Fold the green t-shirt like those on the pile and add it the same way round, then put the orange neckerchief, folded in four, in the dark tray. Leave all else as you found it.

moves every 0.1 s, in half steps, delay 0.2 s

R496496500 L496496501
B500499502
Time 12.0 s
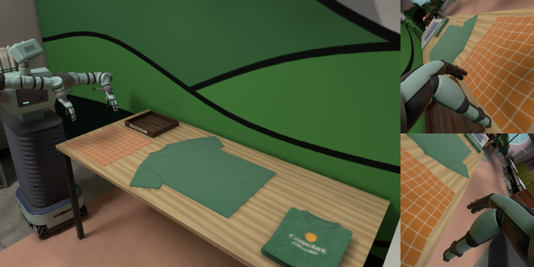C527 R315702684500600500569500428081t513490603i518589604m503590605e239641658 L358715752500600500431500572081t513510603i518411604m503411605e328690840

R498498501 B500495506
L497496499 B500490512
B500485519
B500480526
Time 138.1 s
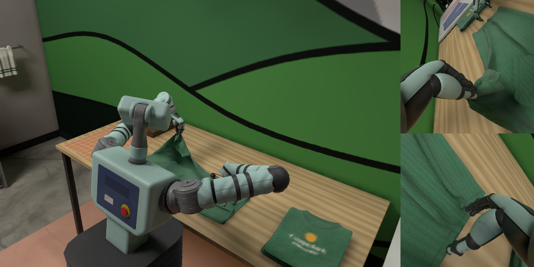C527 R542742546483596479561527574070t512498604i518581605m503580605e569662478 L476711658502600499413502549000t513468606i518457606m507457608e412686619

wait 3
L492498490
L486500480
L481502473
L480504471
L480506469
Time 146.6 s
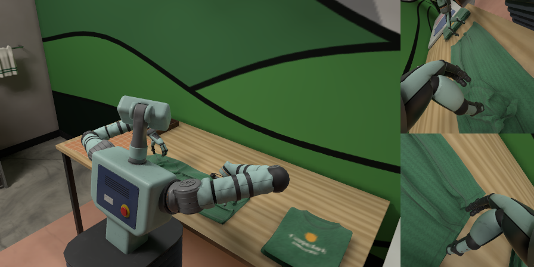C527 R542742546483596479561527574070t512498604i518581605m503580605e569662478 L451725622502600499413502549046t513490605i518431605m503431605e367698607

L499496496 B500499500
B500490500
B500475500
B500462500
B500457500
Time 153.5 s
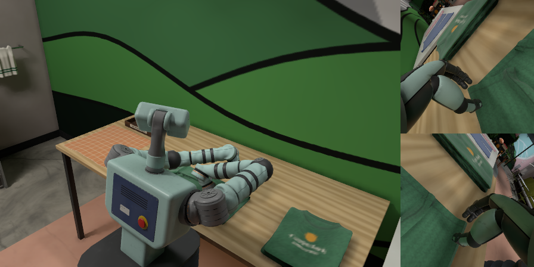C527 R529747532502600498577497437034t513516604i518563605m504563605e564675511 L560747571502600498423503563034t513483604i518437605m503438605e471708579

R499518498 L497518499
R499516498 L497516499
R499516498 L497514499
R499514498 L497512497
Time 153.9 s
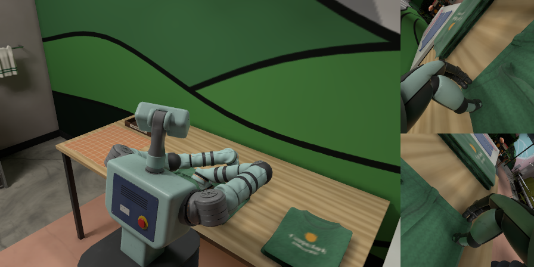C527 R529752532502600498577497437034t513516604i518563605m504563605e563678512 L560752571502600498423503563034t513483604i518437605m503438605e471710578

R497510499 L499510496
L499506498
R499504498
Lm500499500
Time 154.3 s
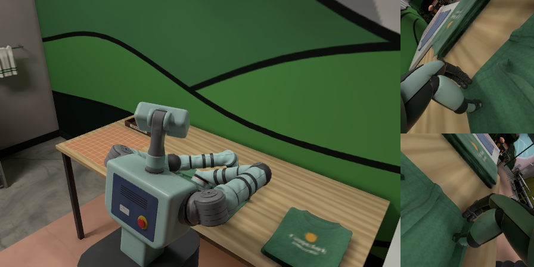C527 R529754532503600499577497437034t513517604i518563605m504563605e563680512 L560754571502600498423503563034t513484604i518437605m503438605e471711577

hold
Rt500502501i500497500m500498501 Lt500497500i500502500m500502500
Rt500504501i500495500m500496501 Lt500495500i500504500m500504500
Rt500505500i500495500m500495500 Lm500504500
Rt500506500i500494500m500494500 Lt500495500i500504500m500505500
Ri500494500m500494500 Lt500495500i500504500m500505500
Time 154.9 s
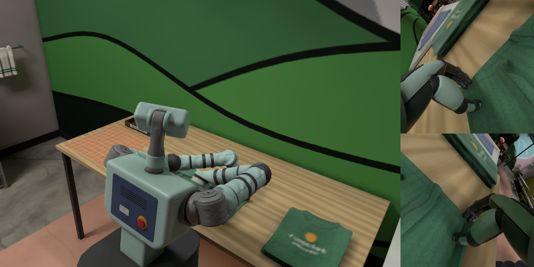C527 R529754532503600499577497437031t513517605i518561606m504561606e563680512 L560754571502600498423503563032t513483604i518439605m503439605e471711577

Rt500506500i500494500m500495500 Li500504500
Rt500506500i500494500m500495500 Lt500495500i500504500m500505500
Rt500507500i500493500m500495500 Lt500494500i500505500m500505500
Rt500502499i500493499m500495500 Li500505500m500505500
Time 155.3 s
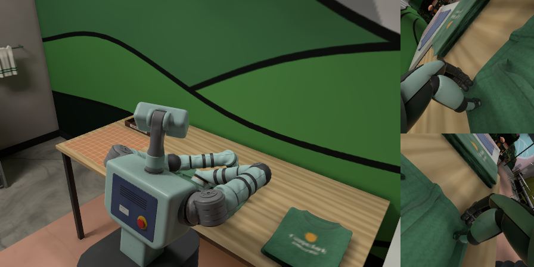C527 R529754532503600499577497437022t513520605i518555606m504554605e563680512 L560754571502600498423503563024t512481605i518443605m503445605e471711577

Ri500492499m500494500 Lt501498500i500505500m500505500
Ri500492499m500494499 Li500506500m500505500
Ri500493500m500494500 Li500506500m500505500
Ri500493499m500495500 Li500507500m500505500
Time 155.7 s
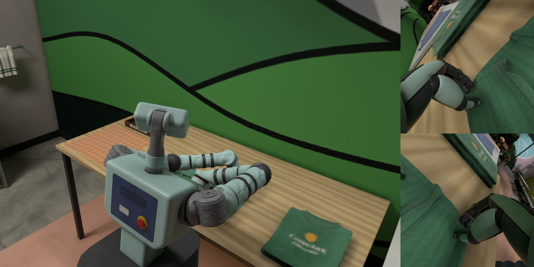C527 R529754532503600499577497437015t513520605i518549606m504548606e563680512 L560754571502600498423503563018t512480605i518447606m503451605e472711577

Ri500493498m500495500 Li500508499m500506499
Ri500494498m500494500 Li500509499m500506500
Rm500495500 Li500504499m500505500
Rt500511498i499496499m500498499 Lt500495499i500503499
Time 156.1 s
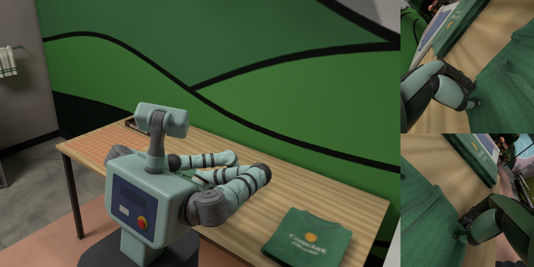C527 R529754531503600499577497437009t513520605i518541605m504542605e563680512 L560754571502600498423503563014t512480605i518452606m503457605e472711577

Rt501521495i498491496m500497497 Lt501485497i499510497m500503498
Rt502528491i498486493m500494496 Lt502476493i499514494m501506496
Rt503526490i498487493m501493496 L497504499t503471489i498516492m501507495
Rt503526490i497487493m501492496 Lt503475490
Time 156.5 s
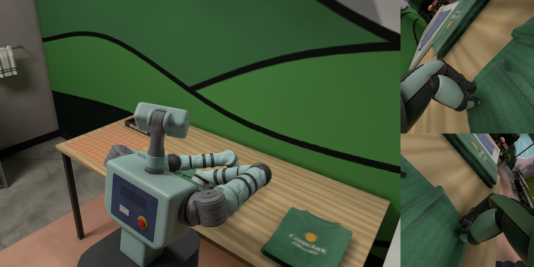C527 R529754532502600499577497437002t513524604i518537604m504539604e563681512 L560754571502600498423502563006t512478605i518459605m503460605e471711577

R501504497
hold
Rm499492496 Lt503476490
Rt502526490i497486492 Lm498508496
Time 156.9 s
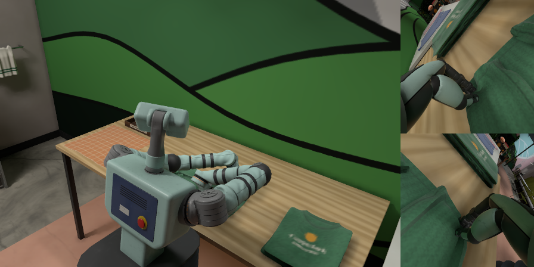C527 R529754532502600499577497437000t513525604i518537604m505539604e563681512 L560754571502600498423503563000t513473604i518461604m506460605e471711577

R501502497
R499494498m501492496 L497492499t503475490
R497482499t503527490 L496482501i498514493m501509496
R496472500i497485492 L496472501
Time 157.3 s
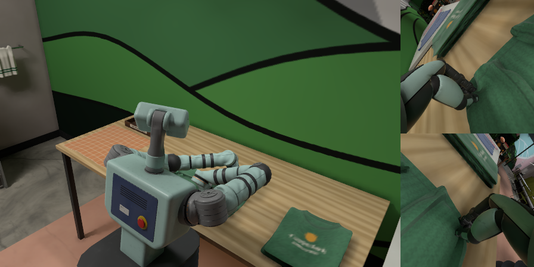C527 R529754532502600499577497437000t513526604i518538604m503538605e563680512 L560754571502600498423503563000t512473604i518461604m503461605e471711577

R494466500e502484499 L494464502t503474490i498515492
R492462501 L493460503m500510495
R491462504 L491460504
R491460505 L490458506
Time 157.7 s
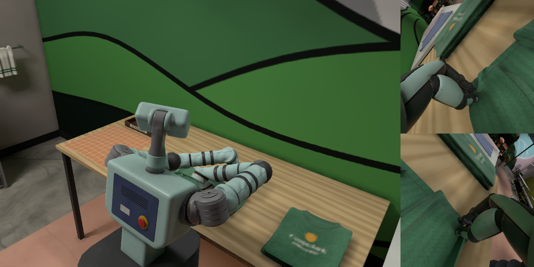C527 R528748532502600499577497437000t513527605i518539604m502538605e563676512 L559748572502600498423502563000t512473604i517462604m505460606e470709580

R490458506 L488458509m500510494
R487456510 L486456508
R483456511 L483456511i498516492
R481456512 L481456512
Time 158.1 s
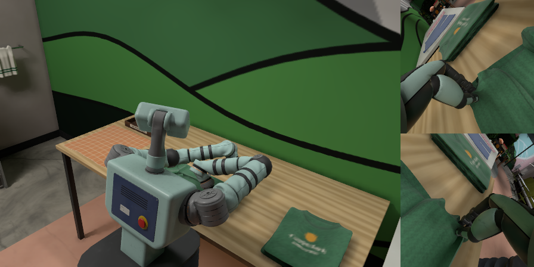C527 R526739534503600499577497437000t513527605i518539604m502538605e561669513 L557740574502600498423503563000t512472605i517461604m504460606e468706583

R481456512 L482456514
R482458514 L482456514t503473489
R482460514 L482458514
R479460512 L481460512
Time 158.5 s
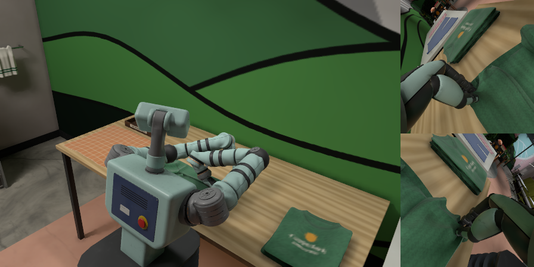C527 R522730537503600498577497437000t513527605i518539604m502538605e558662515 L554730577502600498423503563000t512473605i517462604m504461606e465702587

R479462512e483480507 L480462514
R482464514e485484506 L480464514
R482466514 L481466512
R481470512 L481468512
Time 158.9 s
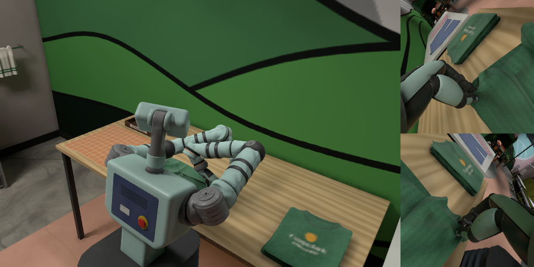C527 R518722540503600498577497437000t513527605i518539604m502538605e553657516 L550722581502600498423503563000t512472605i517462604m504460606e462698591

R483474511 L483472511
R484476508e480476503 L485476510
R488480507e481472501 L486480508
R493488503 L491486504
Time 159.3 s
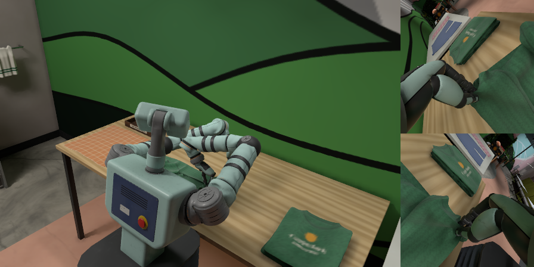C527 R514716544503600498577497437000t513527605i518539604m502538605e549652518 L546716584502600498423503563000t512472605i517462604m504460606e460695593

hold
hold
hold
hold
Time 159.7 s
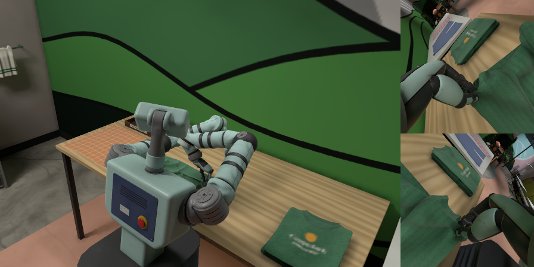C527 R513714545503600498577497437000t513527605i518539604m502538605e547649518 L544714585502600498423503563000t512472605i517462604m504460606e459694594

hold
L500498496
R499496498 L500498496
hold
hold
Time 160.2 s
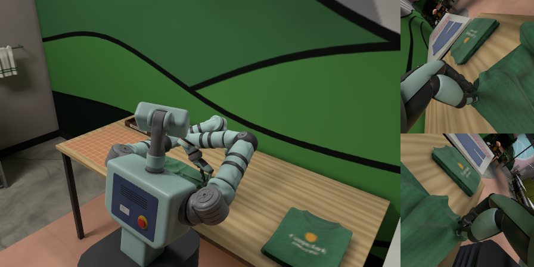C527 R513714545503600498577497437000t513527605i518539604m502538605e547649518 L544714585502600498423503563000t512472605i517462604m504460606e459694594

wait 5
B500504500
B500512500
B500522500
B500532500
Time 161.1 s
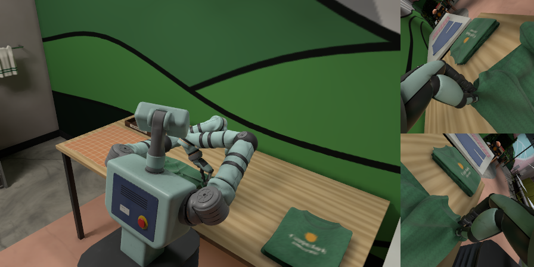C527 R513714545502600499577497437000t513527605i518539604m502538605e545649519 L544714585502600498423502563000t512472605i517462604m504460606e457694595

B500540500
B500548499
R497498499 B500555499
B500560500
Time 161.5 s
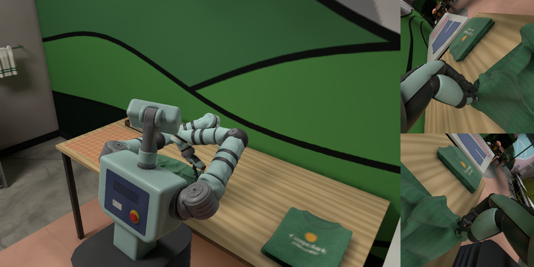C527 R500714555502600498577497437000t513527605i518539604m502538605e532649530 L532714595502600498423502563000t512472605i517462604m504460606e444694606

B500563500
B500565500
B500566500
B500565500
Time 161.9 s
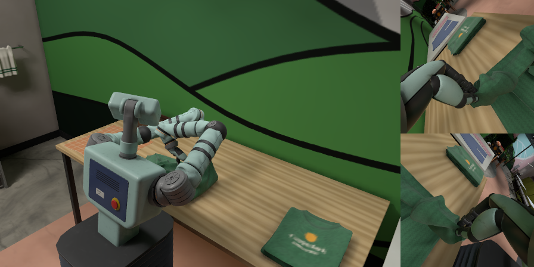C527 R480714572502600498577497437000t513527605i518539604m502538605e511649548 L511714612502600498423502563000t512472605i517462604m504460606e423694624

B500562500
B500558500
B500552500
B500545500
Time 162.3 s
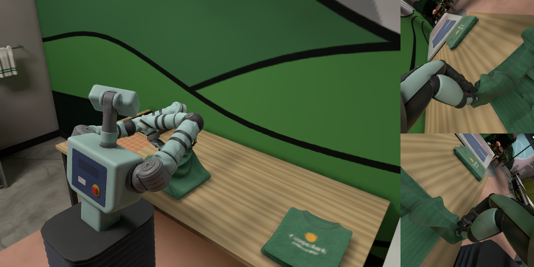C527 R460714589503600498577497437000t513527605i518539604m502538605e494649562 L491714629502600498423503563000t512472605i517462604m504460606e406694638

B500537500
B500528499
B500518499
B500508500
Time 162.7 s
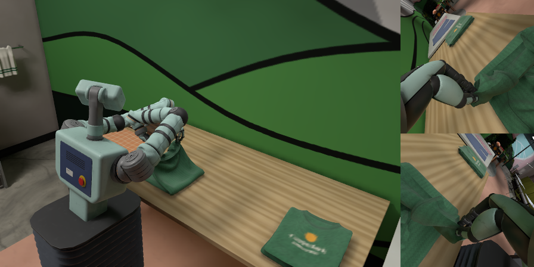C527 R443714603503600498577497437000t513527605i518539604m502538605e476649576 L474714643502600498423503564000t512472605i517462604m504460606e389694652

hold
hold
hold
hold
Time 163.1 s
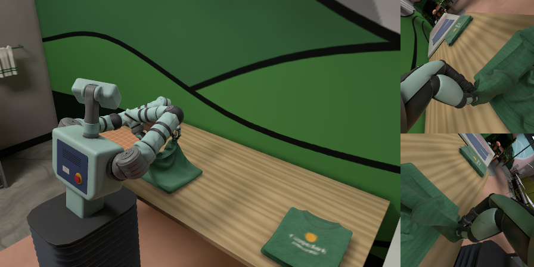C527 R441714605503600498577497436000t513527605i518539604m502538605e475649578 L472714645502600498423503564000t512472605i517462604m504460606e387694654

hold
hold
hold
hold
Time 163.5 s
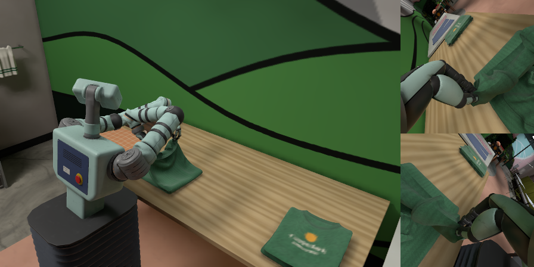C527 R440714605503600498577497436000t513527605i518539604m502538605e474649578 L472714645502600498423503564000t512472605i517462604m504460606e387694654

hold
hold
Re504508500
Re509516501
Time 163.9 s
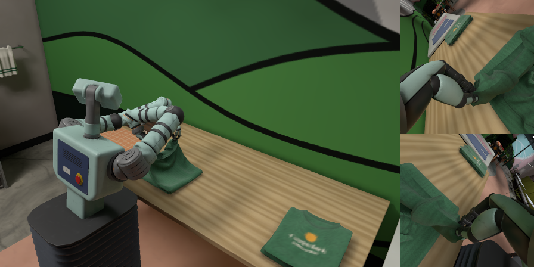C527 R441714605503600498577497436000t513527605i518539604m502538605e475649578 L472714645502600498423503564000t512472605i517462604m504460606e387694654

R499500498e508522503 L499498498
R493506503e497516508 L493504503
R488512507e487512511 L486512508
R484514513e483506511 L483514511
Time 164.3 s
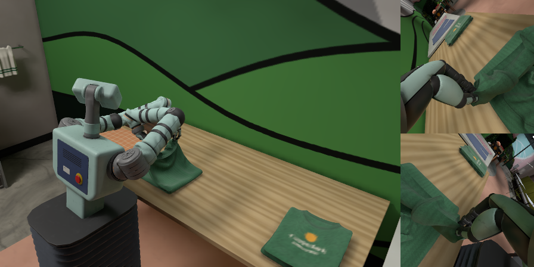C527 R440714605502600498577497436000t513527605i518539604m502538605e475653579 L472714645502600498423503564000t512472605i517462604m504460606e386695654

R480518514 L481518512
R477522513 L477520513
R477524513 L477524513
R479526517 L478526515
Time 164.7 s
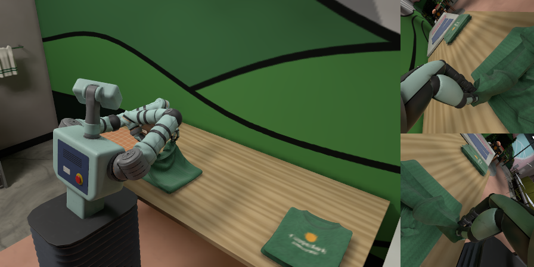C527 R437718608503600498577497436000t513527605i518539604m502538605e472654581 L469718647502600498423503564000t512472605i517462604m504460606e384697655

R479530517 L479528517
R478532515 L478528515
R478532515 L477530513
R480534514 L477532513
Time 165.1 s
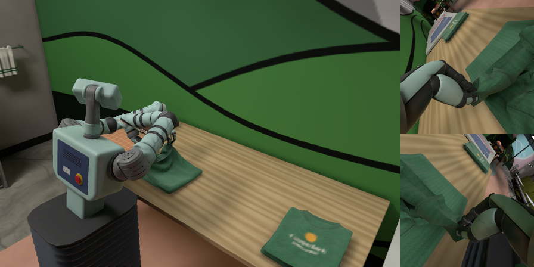C527 R432726612503600498577497436000t513527605i518539604m502538605e464661586 L463725652502600498423503564000t512472605i517462604m504460606e377703656

R479534512 L480532514
R481534512 L482532514
R483534511 L481532512
R485532510 L483532511
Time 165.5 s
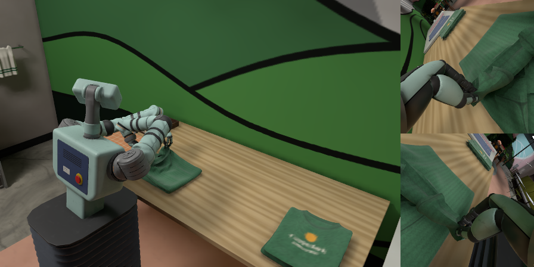C527 R427734616503600498577496436000t513527605i518539604m502538605e458668589 L459733656502600498423503564000t512472605i517462604m504460606e373707656

R485530510 L485528510
R486530508 L486526508
R490526506 L488524507
R491522505e490530502 L490522506
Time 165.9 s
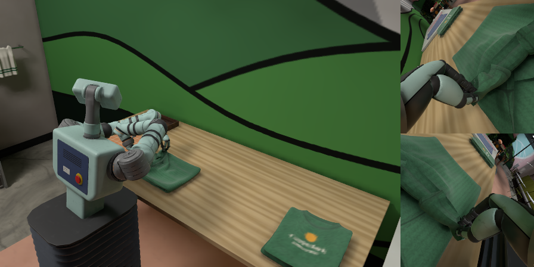C527 R423742619503600498577497436000t513527605i518539604m502538605e453674590 L455741659502600498423503564000t512472605i517462604m504460606e369711655

R493518503e494530500 L493516503
R496508500 L496506500
hold
L499498498
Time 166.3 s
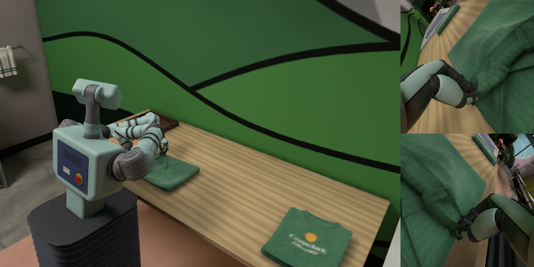C527 R421747620503600498577497436000t513527605i518539604m502538605e451678590 L453745660502600498423503564000t512472605i517462604m504460606e368713655

hold
hold
hold
Re506516498
Re509528496
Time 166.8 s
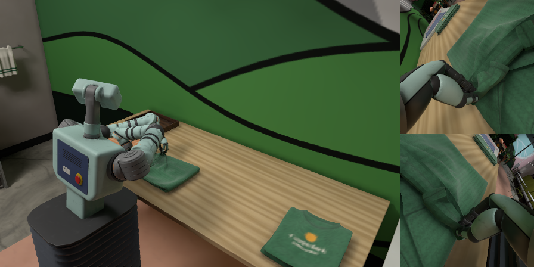C527 R421747620503600498577497436000t513527605i518539604m502538605e451678590 L453746660502600498423503564000t512472605i517462604m504460606e368713655

R501498497e507528497
R498498501e501522497 L497496499
R494498502e493514498 L494496500
R493498503 L493498503
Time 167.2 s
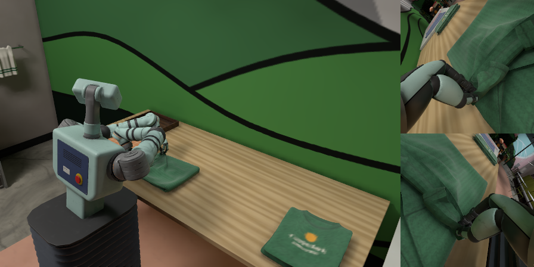C527 R421747621502600498577497436000t513527605i518539604m502538605e452684590 L453746660502600498423503564000t512472605i518462604m504460606e368713655

R491498504 L491498505
R491498504 L491498505
R493498503 L491498504
R494498502 L494498500
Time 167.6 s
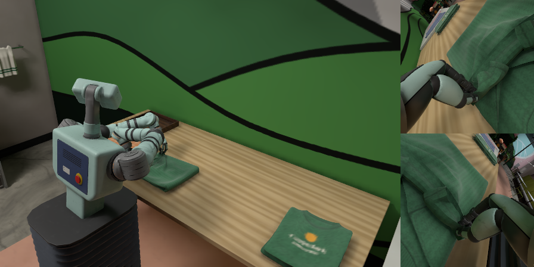C527 R420747622503600498577497436000t513527605i518539604m502538605e450684590 L451746662502600498423503564000t512472605i518462604m504460606e367713655

hold
hold
L501496497
hold
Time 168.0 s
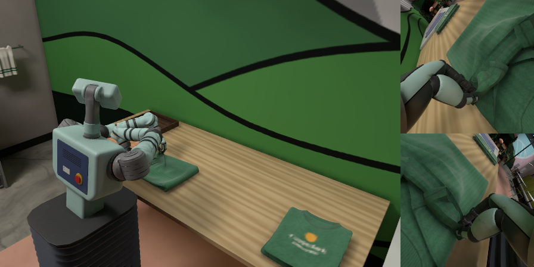C527 R419747623503600498577497436000t513527605i518539604m502538605e449684590 L450746662502600498423503564000t512472605i518462604m504460606e366713655

hold
Re504512499
hold
Rt502520492i498490495m501497497 L499496498t503479492i499509495m500505496
R499496498t500505498i500507501m500510500 L497496499t501495498i500493501m500491499
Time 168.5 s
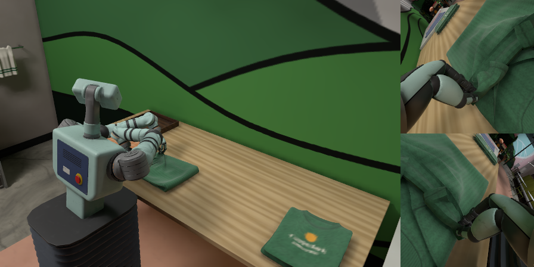C527 R419747623502600498577497436000t513527605i518539604m502538605e449686590 L450746662502600498423503564000t512472605i518462604m504460606e366713655

R497496499t500492499i500520501m501520500 L497496499t501509500i501480501m500478501
R496496500t499488500i499523501m501519500 L497494499t501513500i501480501m501482500
R496496501t499487501i499519500m501517500 L496496500t500514500i501481499m501485499
R498496501t500493501i499509500m501508500e495508498 L496496500t500507500i500491500m500494499
